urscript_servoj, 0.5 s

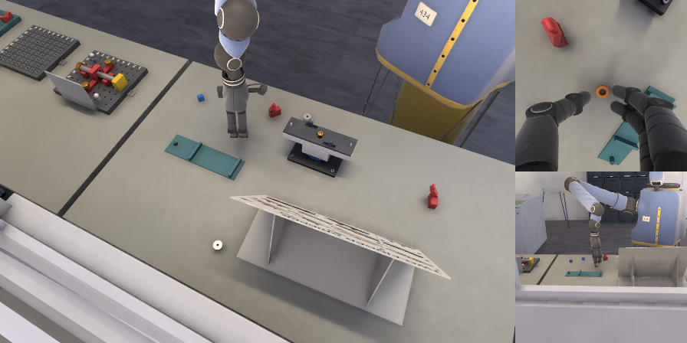R joints 122 37 -123 111 -70 18 112, 730 -221 902, 0 0 -100, 68 74 0, 34, tips 0 -29 176, 15 27 178, -15 28 178. Torso joints 554. Base. Camera 1088 376 1746, -29 -44 -85, -77 63 -6
servoj([2.1295, 0.6476, -2.1511, 1.9301, -1.2138, 0.3227, 1.9572])
rq_move(198)
set_thumb([0.000, -0.029, 0.176])
set_index([0.015, 0.027, 0.178])
set_middle([-0.015, 0.028, 0.178])
set_torso([0.554])
set_base([0.000, 0.000, 0.0000])

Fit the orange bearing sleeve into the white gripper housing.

servoj([2.1264, 0.6459, -2.1581, 1.9307, -1.2057, 0.3159, 1.9482])
rq_move(202)
set_thumb([0.000, -0.028, 0.176])
set_middle([-0.015, 0.027, 0.178])
set_base([0.000, 0.000, -0.0004])
